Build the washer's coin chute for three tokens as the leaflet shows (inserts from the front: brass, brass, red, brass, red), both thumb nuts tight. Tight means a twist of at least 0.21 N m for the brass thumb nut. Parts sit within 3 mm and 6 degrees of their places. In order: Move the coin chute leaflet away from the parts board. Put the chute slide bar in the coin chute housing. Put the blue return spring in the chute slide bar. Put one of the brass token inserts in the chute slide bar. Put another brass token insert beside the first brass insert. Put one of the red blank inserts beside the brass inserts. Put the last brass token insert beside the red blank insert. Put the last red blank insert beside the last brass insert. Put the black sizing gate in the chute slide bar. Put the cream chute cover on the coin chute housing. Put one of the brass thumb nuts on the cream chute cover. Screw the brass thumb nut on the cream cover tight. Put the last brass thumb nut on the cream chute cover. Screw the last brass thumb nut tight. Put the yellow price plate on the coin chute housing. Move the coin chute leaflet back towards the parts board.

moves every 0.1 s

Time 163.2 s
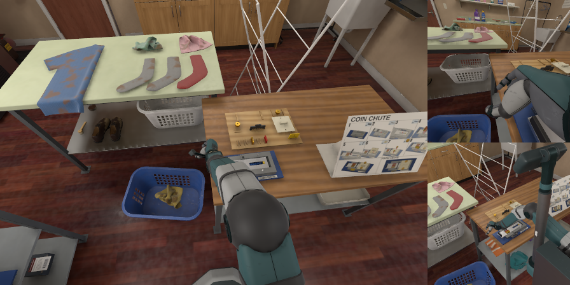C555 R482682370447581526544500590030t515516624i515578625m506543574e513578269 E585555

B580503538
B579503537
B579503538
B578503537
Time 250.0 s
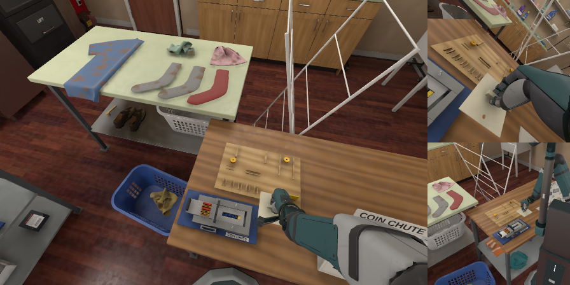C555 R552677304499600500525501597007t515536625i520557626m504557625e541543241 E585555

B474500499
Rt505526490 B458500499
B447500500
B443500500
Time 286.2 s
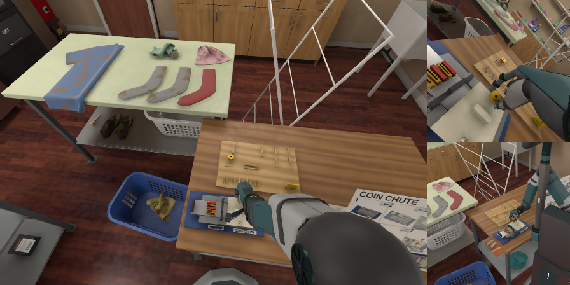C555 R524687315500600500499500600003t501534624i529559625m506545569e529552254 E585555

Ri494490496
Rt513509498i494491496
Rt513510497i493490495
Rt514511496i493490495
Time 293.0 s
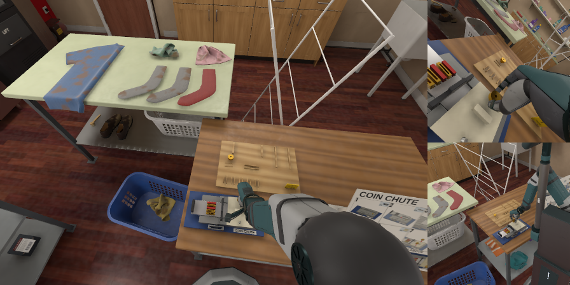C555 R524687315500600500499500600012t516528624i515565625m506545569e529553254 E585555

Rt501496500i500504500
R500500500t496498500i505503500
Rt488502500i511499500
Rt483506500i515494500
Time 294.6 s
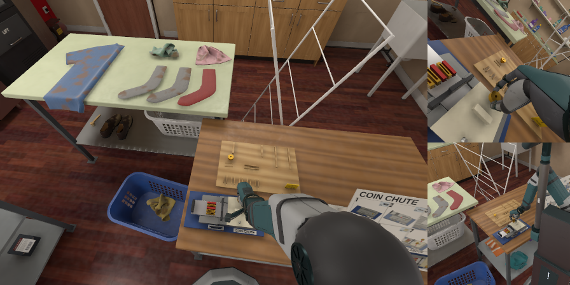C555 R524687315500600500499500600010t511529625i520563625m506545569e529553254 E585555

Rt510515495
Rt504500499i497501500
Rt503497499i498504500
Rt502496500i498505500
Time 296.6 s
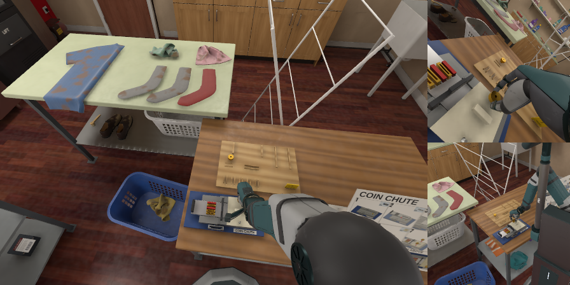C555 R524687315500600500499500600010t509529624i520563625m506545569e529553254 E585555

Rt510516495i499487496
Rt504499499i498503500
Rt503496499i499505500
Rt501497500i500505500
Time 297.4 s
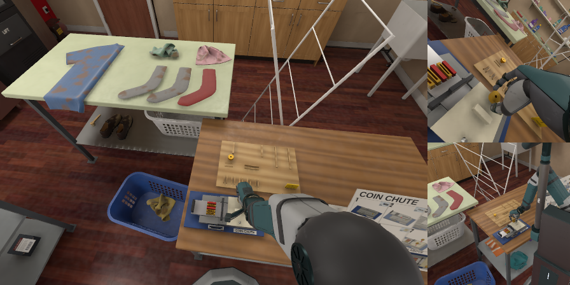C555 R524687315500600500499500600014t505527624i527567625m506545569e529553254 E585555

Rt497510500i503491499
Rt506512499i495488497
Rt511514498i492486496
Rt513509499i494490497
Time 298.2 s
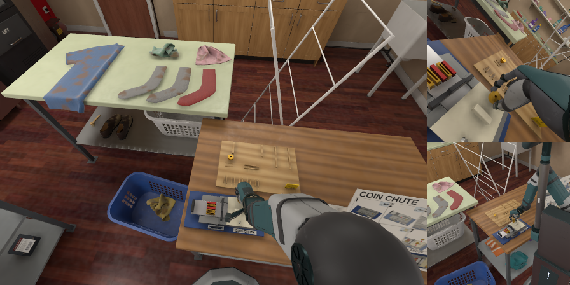C555 R524687315500600500499500600006t504532624i526561625m506545569e529553254 E585555

Rt514512496i494489495
Rt513514496i494488496
Rt513515496i495487496
Rt511516495i497487496
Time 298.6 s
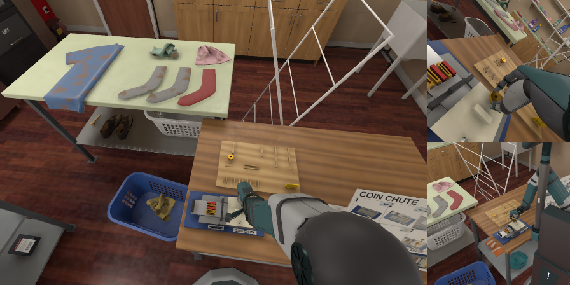C555 R524687315500600500499500600012t511528625i518564625m506545569e529553254 E585555

Rt506500499i498501499
Rt504498499i499504499
Rt502497500i499504500
Rt497498500i503503500
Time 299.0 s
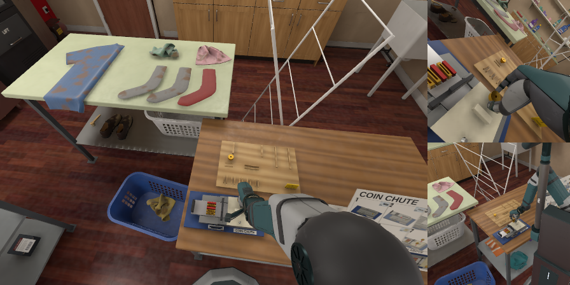C555 R524687315500600500499500600016t516525624i515568625m506545569e529553254 E585555

Rt490501500i510500500
Rt485505500i515495500
Rt485508500i514492500
Rt493509500i507491500
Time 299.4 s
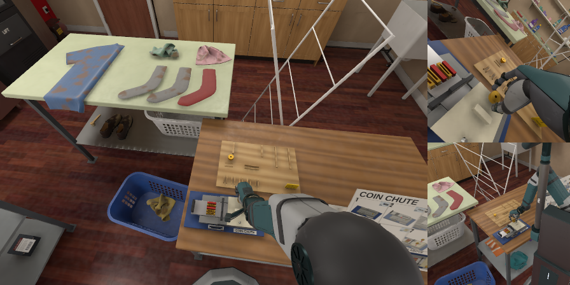C555 R524687315500600500499500600012t502528625i530565625m506545569e529553254 E585555

Rt503512499i498489498
Rt510514498i492487496
Rt513510499
hold
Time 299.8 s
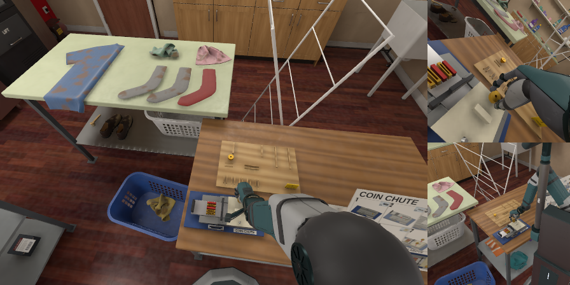C555 R524687315500600500499500600003t501534624i529559625m506545569e529553254 E585555

Rt512509498i494491496
Rt513510497i494490496
Ri493490496
Rt513512496i494490495
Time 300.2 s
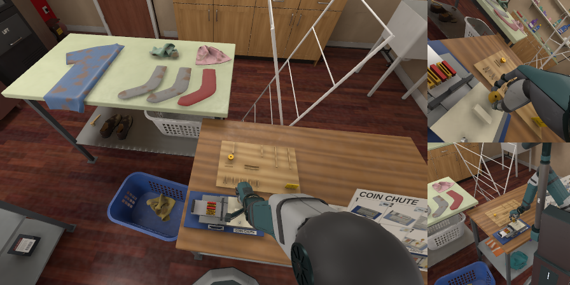C555 R524687315500600500499500600008t506531625i525561625m506545569e529553254 E585555

Rt513514495i494489495
Ri495488495
Rt510515495i496487496
Rt504500499i496501500
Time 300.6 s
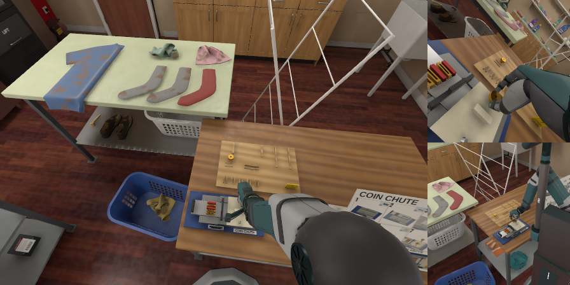C555 R524687315500600500499500600011t514529624i517564625m506545569e529553254 E585555

Rt503498499i498503500
Rt502496500i499505500
Rt499497500i501504500
Rt492499500i507502500
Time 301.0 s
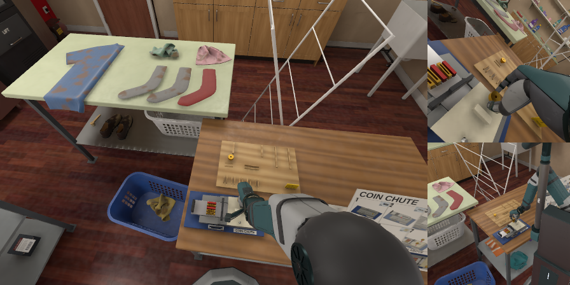C555 R524687315500600500499500600016t517525624i515568625m507545569e529553254 E585555

Rt486503500i513497500
Rt484507500i515493500
Rt490509500i510492500
Rt499511500i501490499
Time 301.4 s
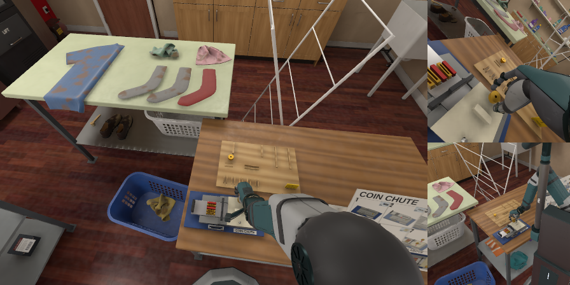C555 R524687315500600500499500600009t500530624i531563625m506545569e529553254 E585555

Rt508513499i495487497
Rt511514498i492486496
Rt512508499i494491497
Rt512508499
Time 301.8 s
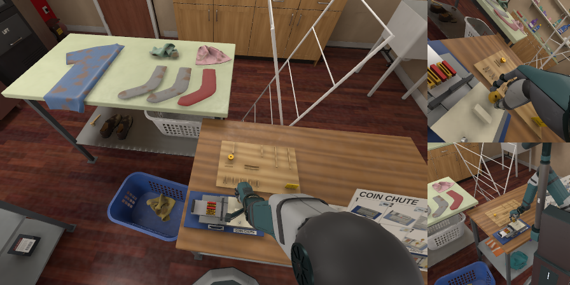C555 R524687315500600500499500600002t502535624i528558625m506545569e529553254 E585555

Rt513508498i494491496
Rt513510497i494491495
Rt513511496i493491495
Rt513512496i493490495
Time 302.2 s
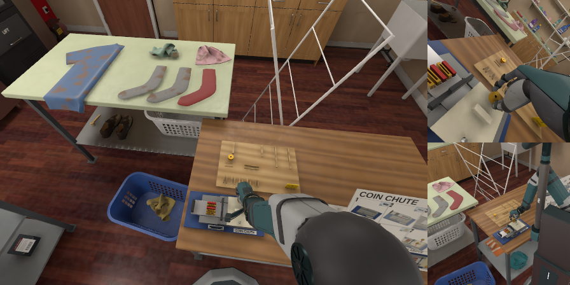C555 R524687315500600500499500600007t506531624i524562625m506545569e529553254 E585555

Rt513513496
Ri496487496
Rt510516495
Rt504499499i497502500
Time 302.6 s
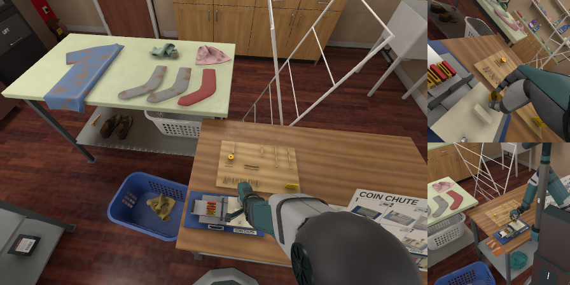C555 R524687315500600500499500600011t514529625i516564625m506545569e529553254 E585555

Rt503496499i499505500
R500500500t501496500
Rt495498500i504503500
Rt488501500i511499500
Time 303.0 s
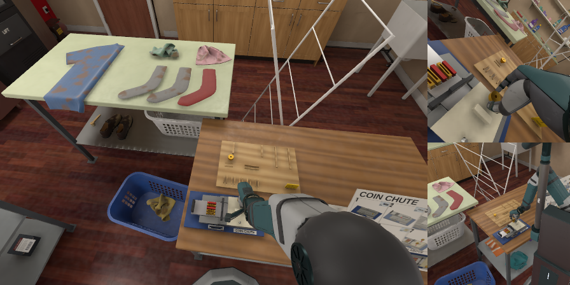C555 R524687315500600500499500600017t516525624i516569625m507545569e529553254 E585555

Rt484506500i515495500
Rt486508500i513493500
Rt495510500i505491499
Rt505512499i497488498
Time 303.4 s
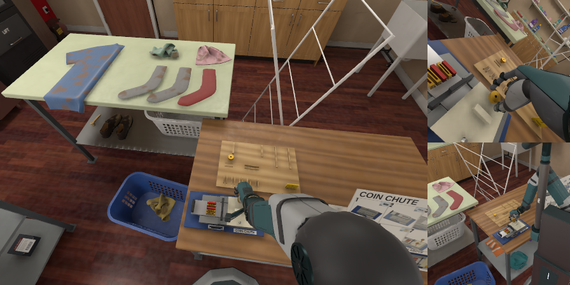C555 R524687315500600500499500600007t499532624i531562625m506545569e529553254 E585555

Rt511514498i493486496
Rt513509499i494490497
Ri494491497
Rt512509498i493491496
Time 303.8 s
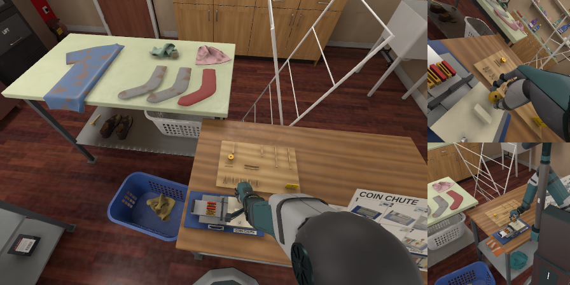C555 R524687315500600500499500600003t503534625i529559625m506545569e529553254 E585555

Rt512510498
Rt513511496i493490495
Rt514512496i494489495
Rt514513495i494489495
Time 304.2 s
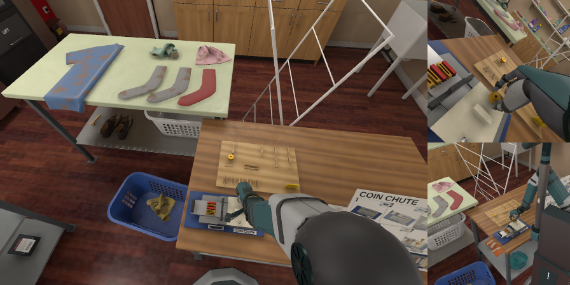C555 R524687315500600500499500600009t507530624i522563625m506545569e529553254 E585555

Rt513515496i495488496
Rt511516495i497487496
Rt506501499i497501500
Rt504498499i498503500
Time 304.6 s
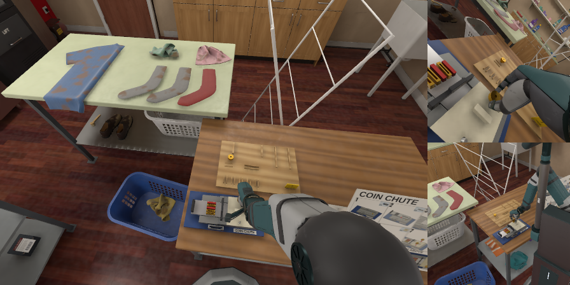C555 R524687315500600500499500600013t514527625i515565625m506545569e529553254 E585555

Rt503497500i499504500
Rt499498500i502503500
Rt491500500i509501500
Rt485504500i514496500
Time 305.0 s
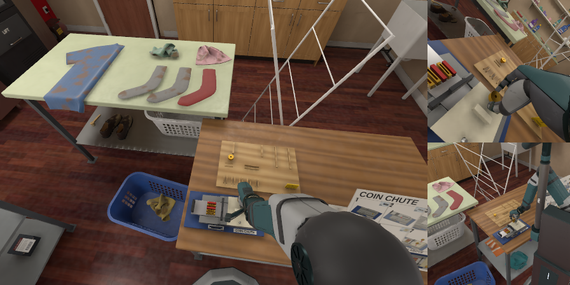C555 R524687315500600500499500600017t513525624i518569625m506545569e529553254 E585555

Rt484508500i514493500
Rt491509499i508492499
Rt501511499i500490498
Rt509513499i494487497
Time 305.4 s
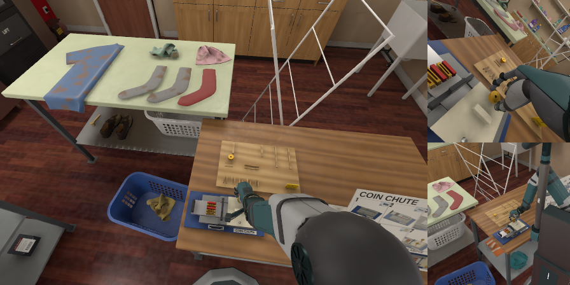C555 R524687315500600500499500600004t499533624i531560624m506545569e529553254 E585555

Rt511514498i492487496
Rt513509499i494490497
Ri494490496
Rt514509498i494490496
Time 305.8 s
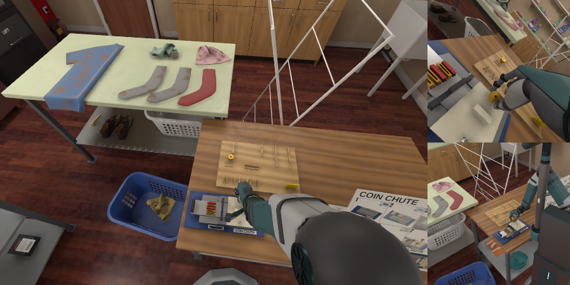C555 R524687315500600500499500600004t502533624i528560625m506545569e529553254 E585555

Rt514510497i493490495
Rt514511496i493489495
Rt515513496i494488495
Ri495487495
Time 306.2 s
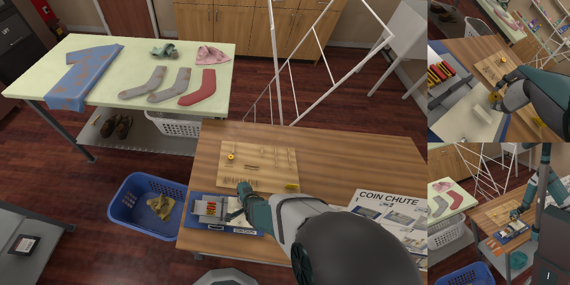C555 R524687315500600500499500600010t509529624i521563625m506545569e529553254 E585555

Rt511516495
hold
Rt503499499i498502500
Rt502496499i498505500
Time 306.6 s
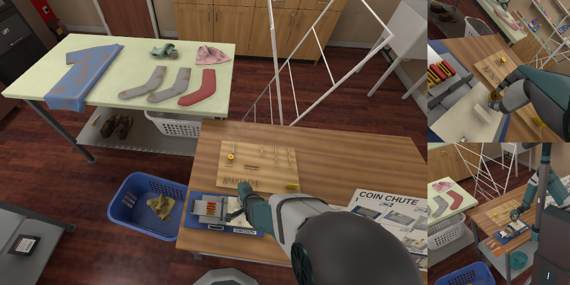C555 R524687315500600500499500600012t516528624i516565625m506545569e529553254 E585555

Rt500496500i499505500
Rt494498500i505502500
Rt487502500i512498500
Rt484507500i516494500
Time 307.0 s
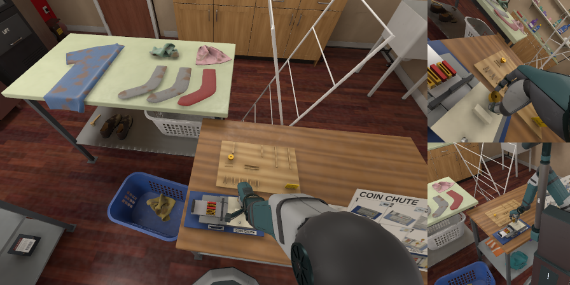C555 R524687315500600500499500600017t510525624i521569625m506545569e529553254 E585555

Rt489509500i512492500
Rt497510500i503491499
Rt506513499i495488497
Rt511514498i492486496
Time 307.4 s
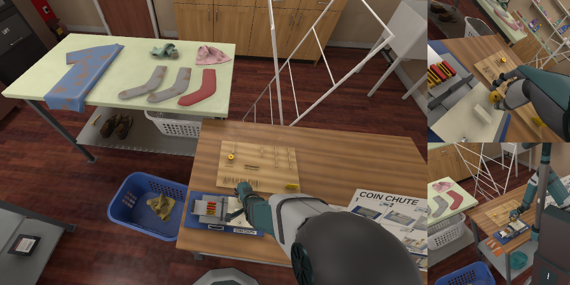C555 R524687315500600500499500600002t501535624i530559624m506545569e529553254 E585555

Rt512509499i494490497
R500500500t512508499
Rt512508498i494491496
Rt513510497i494491495
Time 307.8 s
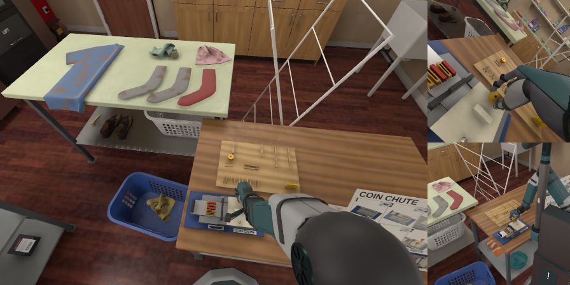C555 R524687315500600500499500600004t503533625i527559625m506545569e529553254 E585555

Rt513511496i493491495
Rt513512496i493490495
Rt513513496i494489496
Rt512514495i496488496
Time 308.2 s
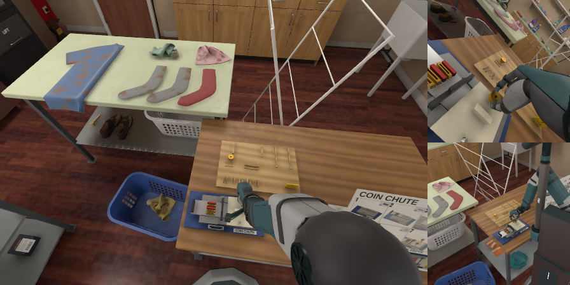C555 R524687315500600500499500600010t510529625i519563625m506545569e529553254 E585555

Ri498487496
Rt504500499i497501500
Rt503497500i498504500
Rt502496500i499505500
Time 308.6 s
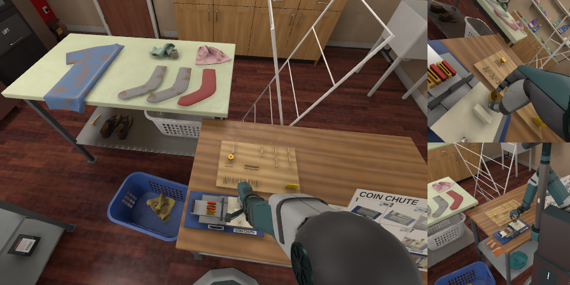C555 R524687315500600500499500600014t516527624i515566625m507545569e529553254 E585555

Rt497497500i503504500
Rt489500500i510500500
Rt484505500i515495500
Rt485508500i514492500
